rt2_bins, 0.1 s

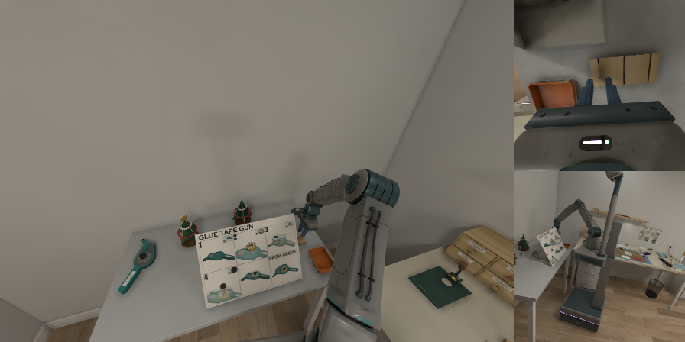R 569 -159 81, -2 17 -99, 99 16 1, 22. Base. Camera 13 139 824, 84 -10 -53, -11 -99 0

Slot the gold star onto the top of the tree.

0 128 128 128 129 128 128 204 128 128 128
